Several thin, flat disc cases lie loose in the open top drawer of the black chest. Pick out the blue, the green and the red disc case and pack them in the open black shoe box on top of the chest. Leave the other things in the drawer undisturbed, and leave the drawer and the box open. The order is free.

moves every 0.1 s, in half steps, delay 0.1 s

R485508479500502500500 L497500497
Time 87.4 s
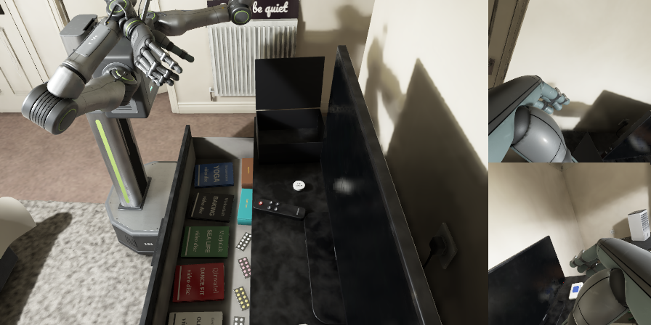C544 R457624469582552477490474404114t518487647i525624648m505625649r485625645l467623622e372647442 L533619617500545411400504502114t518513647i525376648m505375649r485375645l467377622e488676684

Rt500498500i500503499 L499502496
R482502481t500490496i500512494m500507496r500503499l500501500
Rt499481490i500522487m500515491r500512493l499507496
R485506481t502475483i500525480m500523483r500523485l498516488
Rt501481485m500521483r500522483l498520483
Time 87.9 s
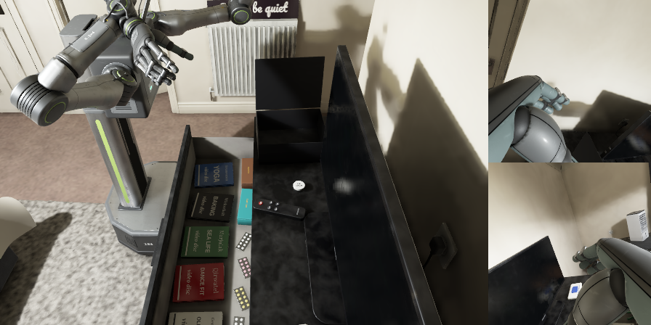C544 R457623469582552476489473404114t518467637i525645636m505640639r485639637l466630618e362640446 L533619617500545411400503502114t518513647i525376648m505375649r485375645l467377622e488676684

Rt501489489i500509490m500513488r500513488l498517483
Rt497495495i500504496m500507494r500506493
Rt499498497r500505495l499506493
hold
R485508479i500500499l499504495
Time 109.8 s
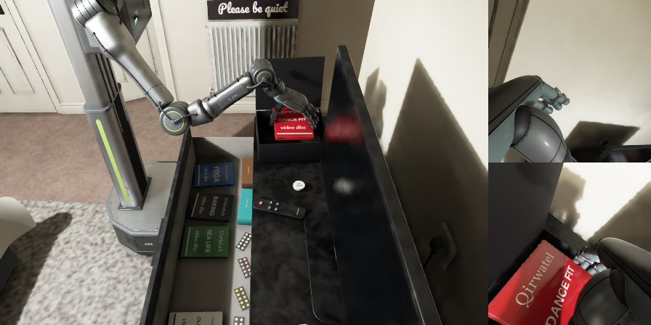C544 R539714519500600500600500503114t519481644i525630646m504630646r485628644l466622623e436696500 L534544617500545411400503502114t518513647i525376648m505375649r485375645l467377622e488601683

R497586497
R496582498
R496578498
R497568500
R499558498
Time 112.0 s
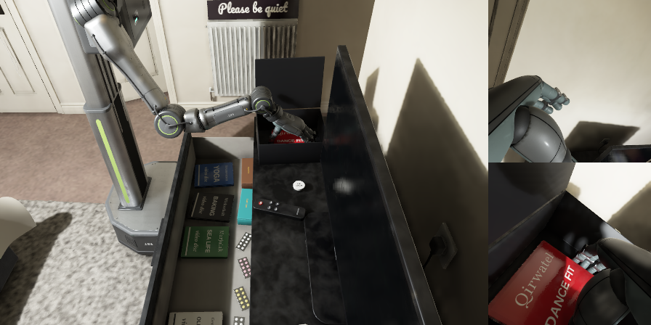C544 R539738519500600500600500503114t518475641i525635642m504635641r485633641l466628619e429703506 L534544617500545411400503502114t518513647i525376648m505375649r485375645l467377622e488601683

Rt500498498i500503498m501504498l500507495
Rt500501500m501499501r500502498l500504497
Ri500499500m500498502
hold
hold
R499478498l500501499
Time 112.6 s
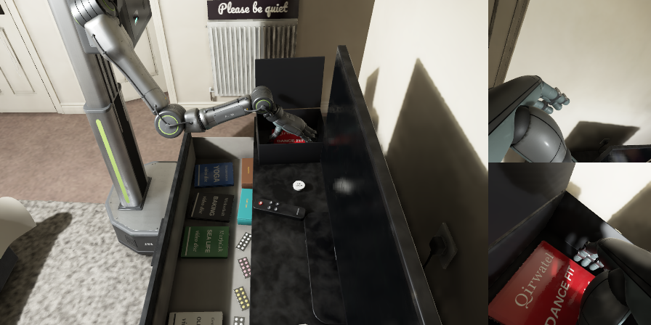C544 R539738519500600500600500503114t518474639i525637640m504638641r485639637l466634614e429703506 L534544617500545411400503502114t518513647i525376648m505375649r485375645l467377622e488601683

R499452498500498500500
R497414497499496496500
R492390496498492494500
R481378495494484487500
R468382495489474480500
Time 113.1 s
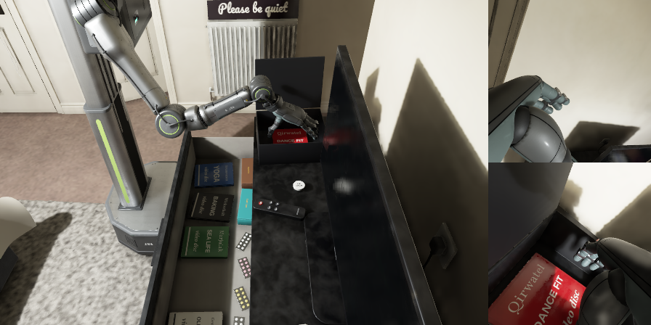C544 R538722519503600499600497507114t518474639i525637640m504638641r485639637l467633615e431700502 L534544617500545411400503502114t518513647i525376648m505375649r485375645l467377622e488601683

R453400497487468475500
R441422497486464473500
R429444496486462473500
R418464495484460474500
R408482495485460476500
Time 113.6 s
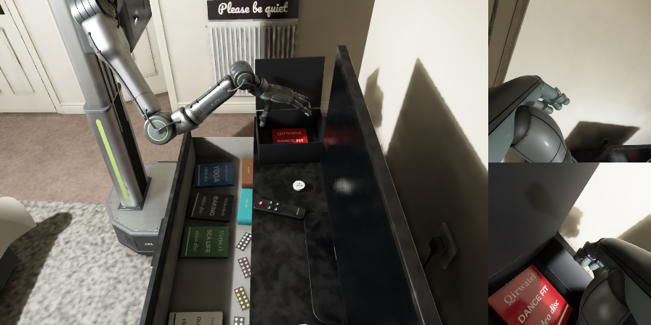C544 R528705518522597491593481531114t518474639i525637640m504638641r485639637l467633615e420701491 L534544617500545411400503502114t518513647i525376648m505375649r485375645l467377622e488601683

R401498496484458477500
R394512497483456480500
R387522497483456483500
R382532498483454488500
R379542501484454493500
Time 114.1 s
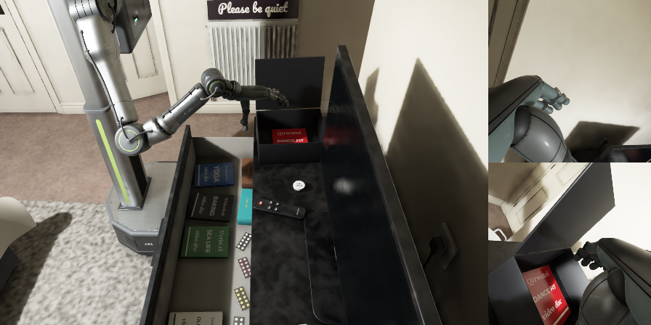C544 R508706519538592489577475559114t518474639i525637640m504638641r485639637l467633615e397703479 L534544617500545411400503502114t518513647i525376648m505375649r485375645l467377622e488601683

R380552505482452497500
R383562508483452501500
R391574512483452504500
R399586516484452508500
R410598520486454514500
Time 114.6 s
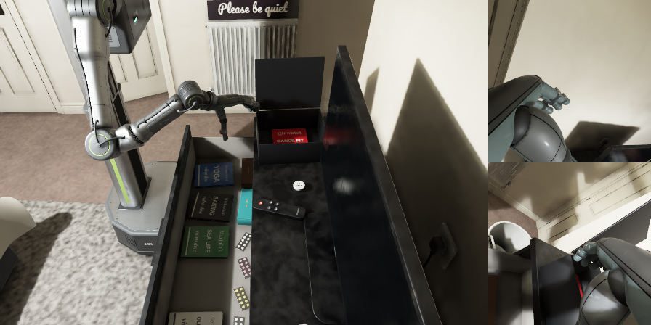C544 R488716521542590490556483581114t518474639i525637640m504638641r485639637l467634615e380702474 L533544617500545411400503502114t518513647i525376648m505375649r485375645l467377622e488601683

R421608521488454517500
R431616520489454522500
R437620521492456525500
R442620521493458529500
R447620520494460531500
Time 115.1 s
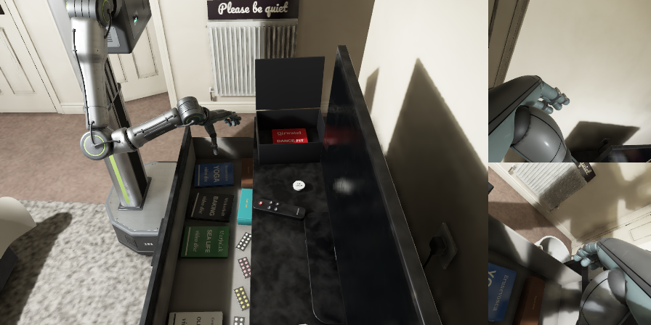C544 R472740526531595494527497596114t518474639i525637640m504638641r485639637l467634615e372710485 L534544617500545411400503502114t518513647i525376648m505375649r485375645l467377622e488601683

R450620518497460534500
R454622517500462534500
R458628519501466536500
R462632521502468534500
R469634523503474529500
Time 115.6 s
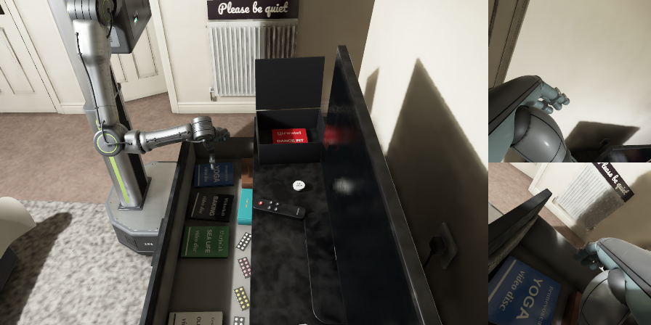C544 R463765530510599498502502600114t518474639i525637640m504638641r485639637l467634615e378716499 L534544617500545411400503502114t518513647i525376648m505375649r485375645l467377622e488601683

R475630523503480523500
R484612516
R489588509
R496556501
hold
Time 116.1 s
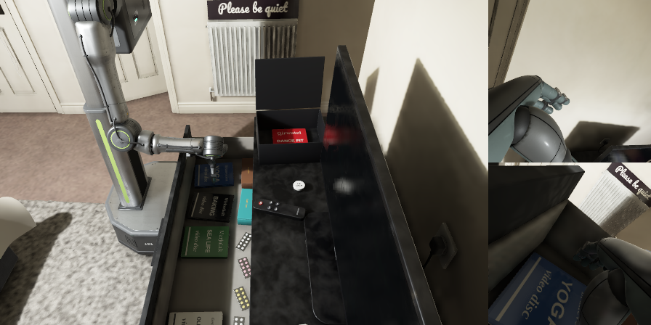C544 R459785533500600500493500600114t518474639i525637640m504638641r485639637l467634615e384719508 L534544617500545411400503502114t518513647i525376648m505375649r485375645l467377622e488601683

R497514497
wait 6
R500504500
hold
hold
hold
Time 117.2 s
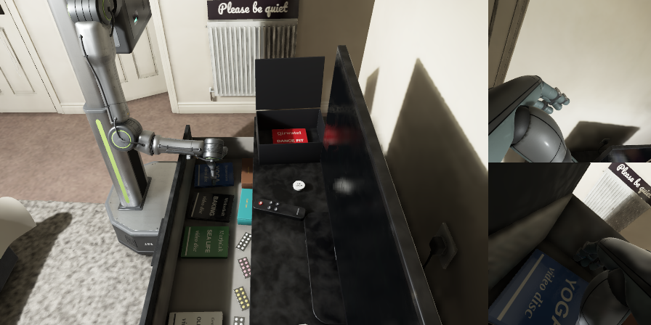C544 R459787533500600500493500600114t518474639i525637640m504638641r485639637l467634615e384719508 L534544617500545411400503502114t518513647i525376648m505375649r485375645l467377622e488601683

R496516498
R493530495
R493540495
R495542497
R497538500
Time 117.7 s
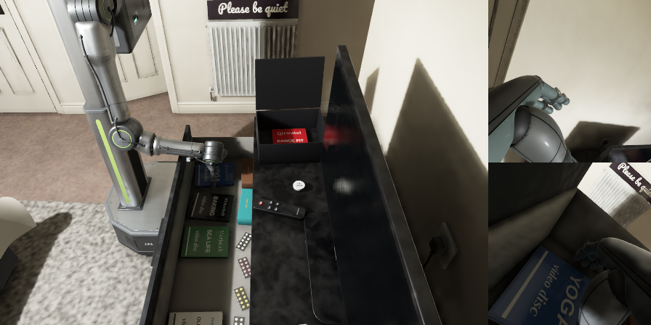C544 R459792533500600500493500600114t518474639i525637640m504638641r485639637l467634615e385720509 L534544617500545411400503502114t518513647i525376648m505375649r485375645l467377622e488601683

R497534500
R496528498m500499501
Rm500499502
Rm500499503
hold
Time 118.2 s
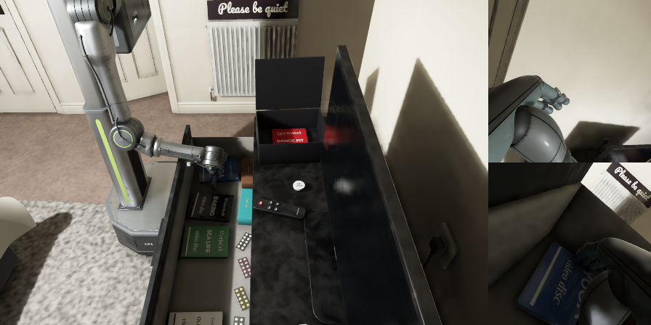C544 R459793533501600504493496600114t518474639i525637640m505639639r485639637l467634615e386719509 L533544617500545411400503502114t518513647i525376648m505375649r485375645l467377622e488601683

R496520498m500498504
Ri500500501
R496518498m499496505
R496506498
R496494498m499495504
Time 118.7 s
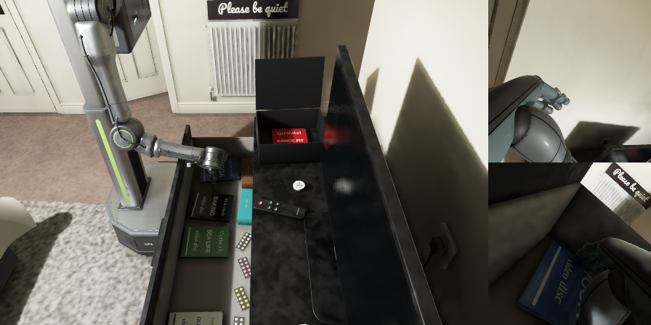C544 R459793533501600505493495600114t518474639i525638641m505640640r485639637l467634615e386719508 L533544617500545411400503502114t518513647i525376648m505375649r485375645l467377622e488601683

R496484498
R496478498m499494502
R497480497493498501500
Rm500501499
Rm501503498
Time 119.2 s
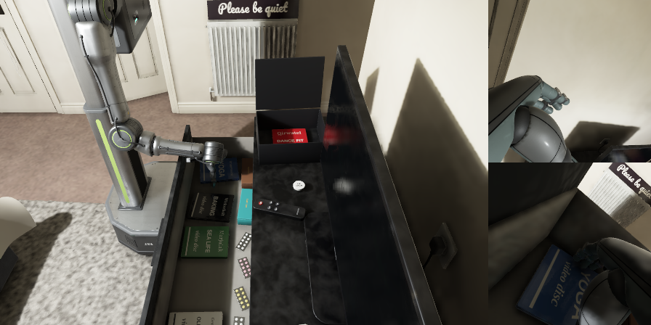C544 R459790533500600500493500600114t518474639i525638641m504635643r485639637l467634615e384720509 L534544617500545411400503502114t518513647i525376648m505375649r485375645l467377622e488601683

Rm501503498
hold
hold
Rt503504504i501494503m500494503r499493503l499494504
Rt503506504i502491503m499491502r498491503l497494505
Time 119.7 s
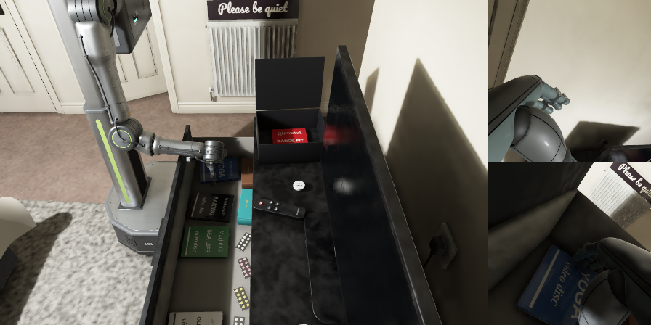C544 R459789533500600500493500600114t518475640i525636642m505636642r485637638l467631617e384719509 L534544617500545411400503502114t518513647i525376648m505375649r485375645l467377622e488601683

Rt503504503i503491503m499492502r496491503l497493505
Rt502500501i504491503m497495502r496491503l497493505
Rt500499500i504491502m499491501r496491502l497492504
Rt498498499i504491502m501491501r497491502l498492504
Rt498498499i503491502m502491501r498491502l498492504
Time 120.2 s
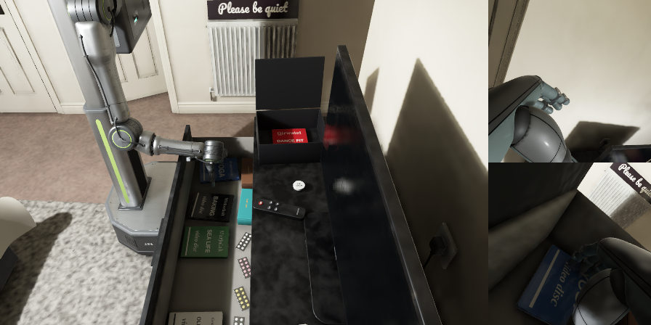C544 R459789533500600500493500600114t521478643i530621646m503623645r479622642l462618625e384719509 L534544617500545411400503502114t518513647i525376648m505375649r485375645l467377622e488601683

Rt499499500i501491501m501491500r500491501l498492503
Ri500491501m501491500r501491501l498492503
Rt500499500i499491501m500491500r501491501l499492503
Rt500498499i499491500m500491499r501491500l499492502
Rt500497499i499491500m500491499r501491500l499491502
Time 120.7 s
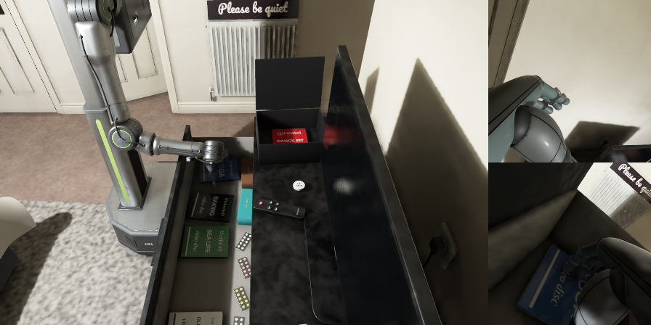C544 R459789533500600500493500600113t520475642i532605648m504607645r479606644l459604631e384719509 L534544617500545411400503502114t518513647i525376648m505375649r485375645l467377622e488601683

Ri499491500m500492499r501491500l499491502
Ri499491500m500492499r501491499l500491501
Rt499498499i496497501m500496502r504495501l502504499
Ri496497501m500496502r503497502l505494500
Ri498492499m499496501r501492499l500492501
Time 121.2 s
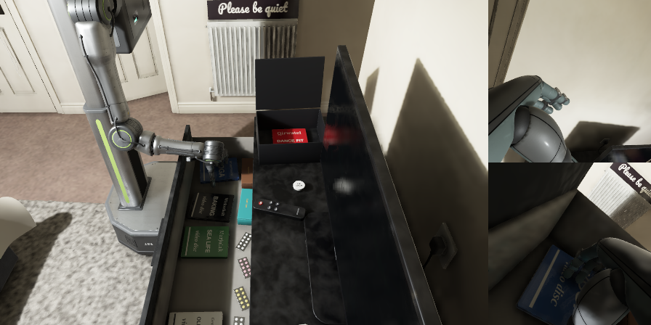C544 R459789533500600500493500600106t519472641i528595649m505597645r483595644l460597632e384719509 L534544617500545411400503502114t518513647i525376648m505375649r485375645l467377622e488601683

Ri501491499m500492498r499491499l500492501
Ri501491499m501492498r499491498l501492500
Ri500491499m501492498r500492498l503493500
Ri500491498m501492497r501492498l503493500
Ri499492498m500492497r501492498l503493499
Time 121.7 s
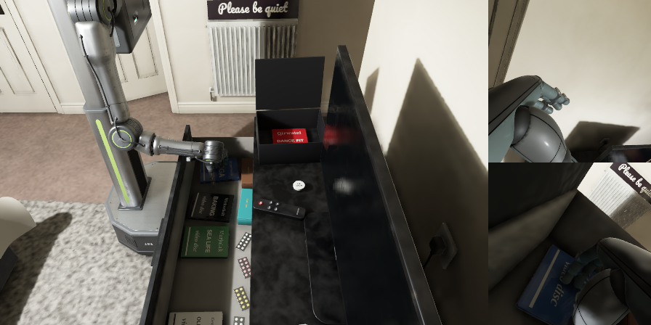C544 R459789533500600500493500600093t519472641i528581647m505585643r483581642l463582633e384719509 L534544617500545411400503502114t518513647i525376648m505375649r485375645l467377622e488601683

Ri499492498m500492497r501492497l503493499
Ri499492498m500492497r501492497l503493499
Ri499492497m500493497r501492497l503493499
Ri499492497m500493496r501493497l502493498
Ri499492497m500493496r501493496l502493498
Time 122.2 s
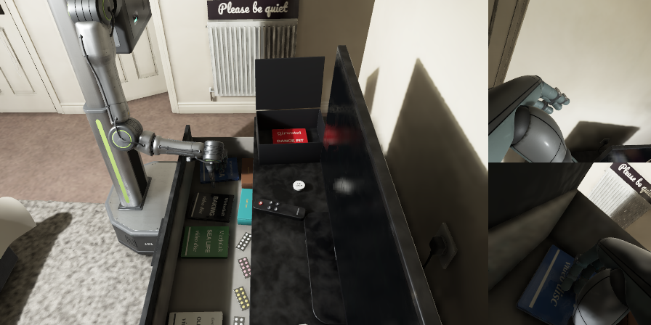C544 R459789533500600500493500600079t519472641i526566642m505571637r484567637l468569631e384719509 L534544617500545411400503502114t518513647i525376648m505375649r485375645l467377622e488601683

Ri499492496m500493496r501493496l503493498
Ri499492496m501493496r501493496l503493498
Ri499494497m500496500r501494497l501496498
Ri499493496m500494496r501493496l503493497
Ri499493495m500494495r501494495l503494497
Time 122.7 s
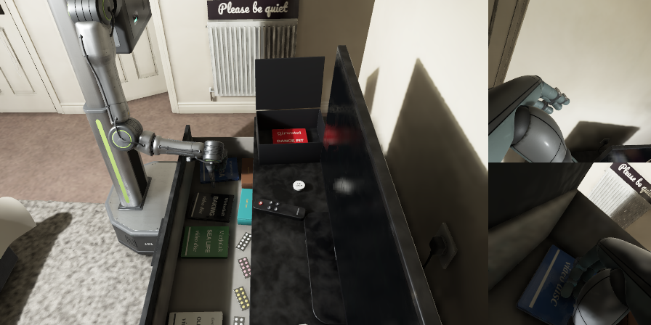C544 R459789533500600500493500600068t519471641i525554637m505561633r486556631l471559627e384719509 L534544617500545411400503502114t518513647i525376648m505375649r485375645l467377622e488601683

Ri499493495m501494495r501494495l503494497
Ri499493495m500494495r501494495l503494497
Ri499494495m500494495r501494495l503494496
Ri498494495m499495495r501494495l503494496
Ri499494495m500495495r501495495l503494496
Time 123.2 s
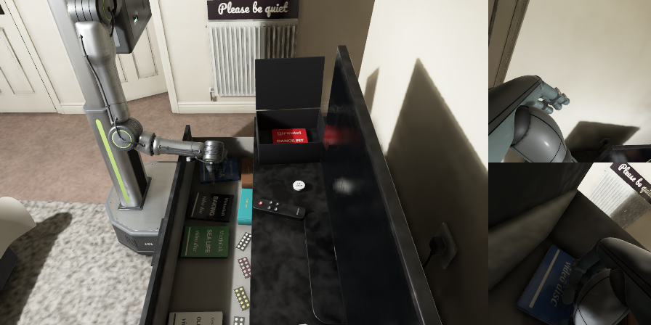C544 R459789533500600500493500600058t519471641i523543628m506551623r488546622l475549622e384719509 L534544617500545411400503502114t518513647i525376648m505375649r485375645l467377622e488601683

Ri500496495m500495494r501495494l503495496
Ri500498497m500495494r501495494l504495496
Ri500499497m501496494r500495494l503495496
Ri500499497m501496494r500496494l503497496
Rm501496494r500496494
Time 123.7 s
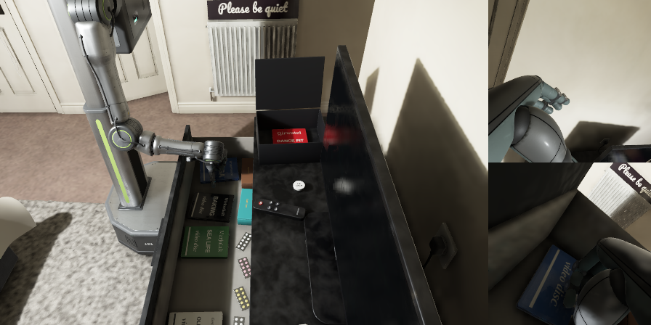C544 R459789533500600500493500600052t519471641i522538621m506544614r489538613l477540615e384719509 L534544617500545411400503502114t518513647i525376648m505375649r485375645l467377622e488601683

Ri500499497m500496494r501496494l503499498
Ri500499497m500497494r501496494l503499497
R498502501i500499497m500497494r501496494
R504502515508500501500i500499498m500497494r500497494l503500498
R511500532514498501500i500499498m500497494r500497494l503500498
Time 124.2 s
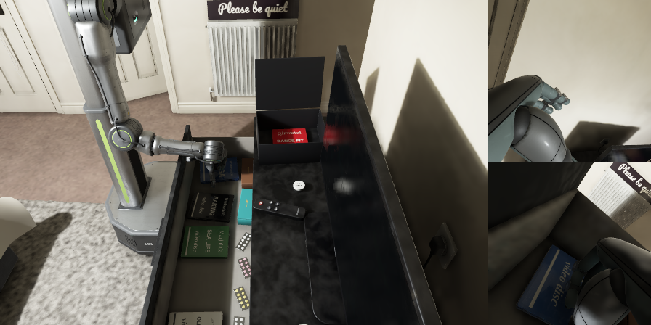C544 R459789534500600501493499600048t519472641i522536617m507538604r490533604l477538611e384720509 L534544617500545411400503502114t518513647i525376648m505375649r485375645l467377622e488601683

R517500549523496502500i500500498m500498495r500498495l503500498
R520498559528496503500i500500498m500499496r500499496l503500498
R520496559528496503500i500500498m500500497r500500497l503500498
R518496550524496501500i500500498m500501498r500500497l503500498
R512502534i500500498m500501498r500500497l503500498
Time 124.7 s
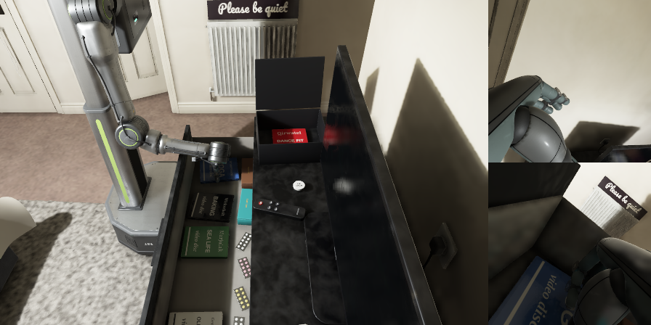C544 R462788545498599517490483598047t519471641i522536614m507536597r490532598l478536607e391720512 L534544617500545411400503502114t518513647i525376648m505375649r485375645l467377622e488601683

R506510516508498501500i500500498m500501498r500500497l503500498
R501514502i500500497m500501497r500500497l503500498
R500514490t500502500r500500497l503500498
R500514484t503504501i500500497m500501497r500500497l503500498
R501512479t503505502i500500497m500501498r500501497l503500498
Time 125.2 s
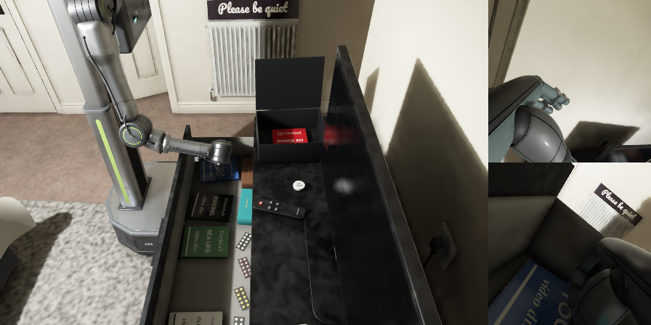C544 R463789547498598519489481598048t519471640i522536609m507538593r490532594l478535604e393719513 L533544617500545411400503502114t518513647i525376648m505375649r485375645l467377622e488601683

R501514476t503509505i500500497m500501498l503500498
R498514473t502508504i500500497m500501498r499501497l503500498
R498516473t501505502i500500497m500501498l503500498
R498514473i500500497m500501498r500501497l502500498
R497510477i500500497m500501498l502500498
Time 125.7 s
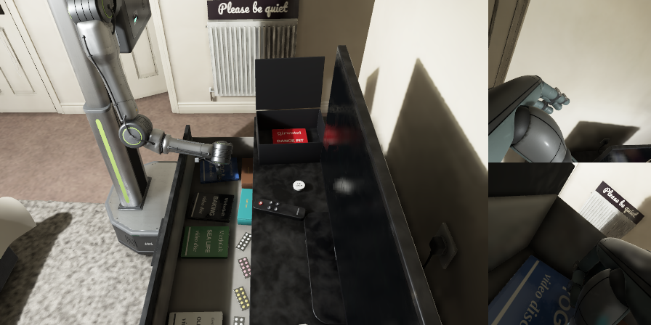C544 R464788544498599517489483598038t521482645i522536605m507540590r490534590l478535602e393719511 L533544617500545411400503502114t518513647i525376648m505375649r485375645l467377622e488601682

R498502481t501497499i500500497m500501498r500501497l503500498
R496498483503500500500i500500497m500502498l503501498
R498496478494500499500m500502498r499501498l502501498
R498498473483500498500t500498500i500500498r499501498l502500498
R500496469475500498500t499499500i500501498r500501498l502500497
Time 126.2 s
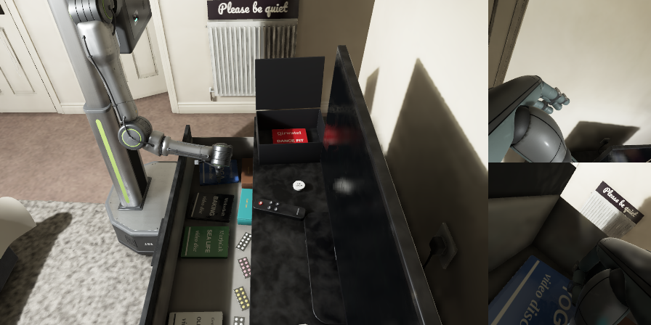C544 R464788539498599515489485598041t522480644i522536600m507542586r489536586l478535599e393718509 L534544617500545411400503502114t518513647i525376648m505375649r485375645l467377622e488601683

R500498469473500496500i500501498r500501498
R501498473476500496500i500501498r500501498l502500497
R501500479i501500498r499501498l502500497
R500502487492500499500i501500498r499501498
Ri500501498r500501498l502500497
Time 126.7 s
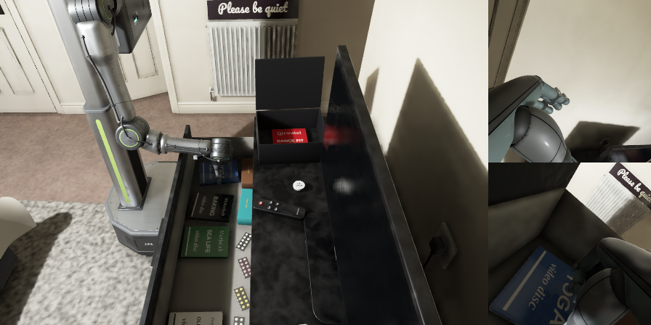C544 R465787534500600501489499599042t521480645i523537596m507543586r489537582l478534595e391719509 L534544617500545411400503502114t518513647i525376648m505375649r485375645l467377622e488601683

Ri500501498r500502498
Ri500501498l502501497
Ri500501498
Ri500501498l502501497
Ri500501498l502500497
Rt497523504i502519539m499521545r497520546l496519531
Rt497520503i503569557m498567563r495568565l490564542
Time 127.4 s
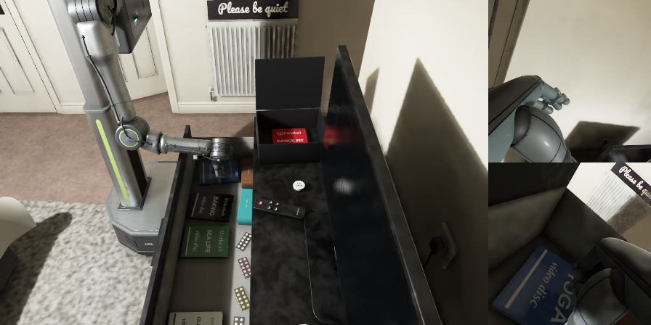C544 R464787534500600500489500599038t520486646i523540605m506543600r489539594l477537601e391719509 L534544617500545411400503502114t518513647i525376648m505375649r485375645l467377622e488601683

Rt498511502i502563546r493573551l489575527
Rt500496500i500554512m499541514r498553515l495549502
R499502498t500492500i499522500m500523501r501523500l500522493
Rt500491499i499518498m500518500r502512499l500516493
Rt500490497i500513497m500517498r501513498l500513493
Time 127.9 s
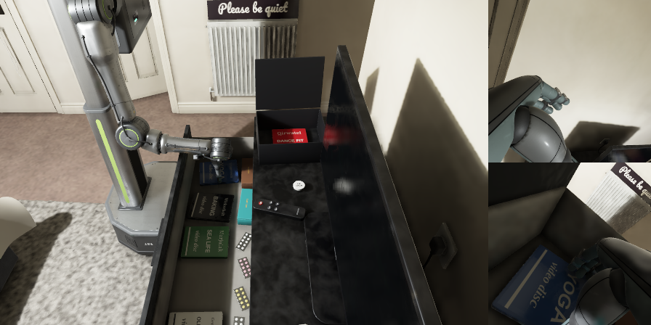C544 R465787534500600500489500599111t518491648i525620649m505620649r485620645l467615626e391719509 L534544617500545411400503502114t518513647i525376648m505375649r485375645l467377622e488601683

Rt500489495i500511495m500512496r501513496l499514492
Rt500488494i500512493m500511494r500512495l500510494
Rt499489494m500509494r500509494l499513491
Rt500494496
Rt500498498r500503498
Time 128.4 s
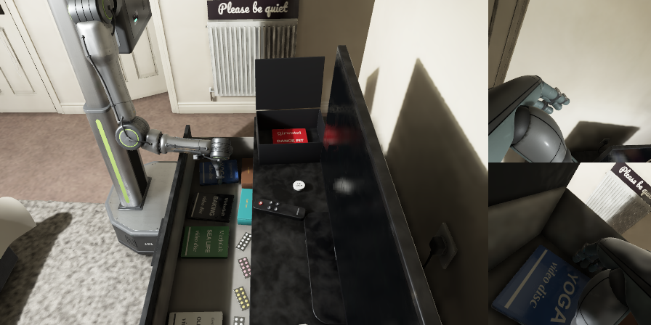C544 R464787534500600500489500599114t518475640i525636641m504637642r485636638l466634615e391719509 L534544617500545411400503502114t518513647i525376648m505375649r485375645l467377622e488601683

Rl500501499
hold
hold
R481510505
R465518511500502500500
R460532515
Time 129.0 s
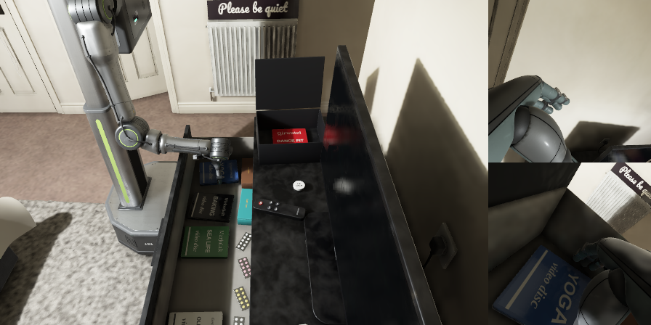C544 R462788535500600500489500599114t518475640i525637641m504637641r485638637l466635614e389719510 L534544617500545411400503502114t518513647i525376648m505375649r485375645l467377622e488601683

R468540511
R481544505
R490542500
R497530500
R497518500
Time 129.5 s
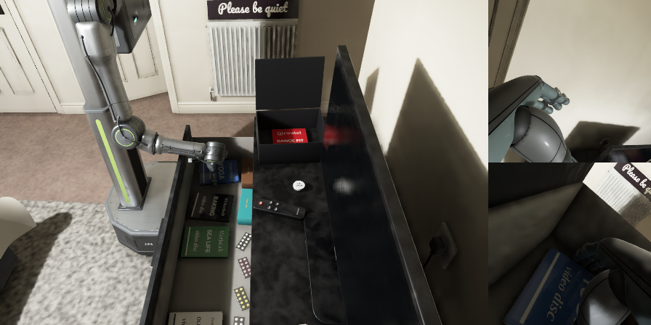C544 R458795536500600500490500600114t518475640i525637641m504637641r485638637l466635614e386720513 L534544617500545411400503502114t518513647i525376648m505375649r485375645l467377622e488601683

hold
hold
Rt500501501i500497502m500499501r500498501l500499501
Rt500505503i500493504m500496503r500494504l500496504
Rt500508505i500491506m501493506r500491505l500492506
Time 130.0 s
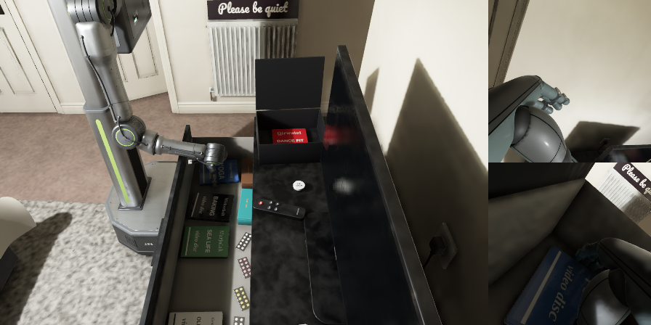C544 R458795536500600501490499600114t518476641i525634643m504636642r485635639l466634615e386720513 L533544617500545411400503502114t518513647i525376648m505375649r485375645l467377622e488601683

Rt500510506i500489506m501489507r500490506l500490507
Rt500505503i500498500m500487506r500490504l500492505
Rt500506501i500492503m500496500r500501500
Rt501515504i500490504m500496500r500499500
Rt500523505i500486505m500493500
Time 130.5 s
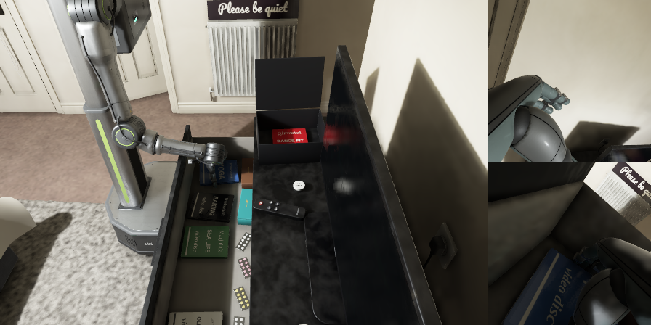C544 R458795537500600502490498600114t518478643i525630646m505634645r485629643l467620624e386720512 L533544617500545411400503502114t518513647i525376648m505375649r485375645l467377622e488601683

R498510494t500524505i499483505m500492501r500497501
Ri499482506r500496501
Ri499482506m500497501
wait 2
R497490497
R498464494
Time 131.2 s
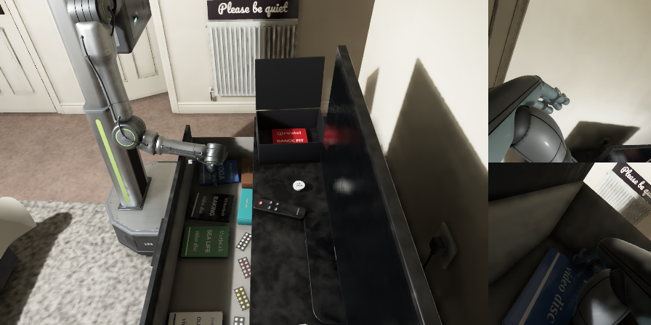C544 R459795537500600502490498599114t518482644i525632645m505630645r485630643l467619624e386720512 L533544617500545411400503502114t518513647i525376648m505375649r485375645l467377622e488601683

R500430484496504495500
R503402472497508490500t498520504i500481506m500496501r501495501
R504386463496516483500
R505376462495522475500t500512502m500495501r500499500l500501499
R509374467497528468500t501492500i500509497m500493503r500496501
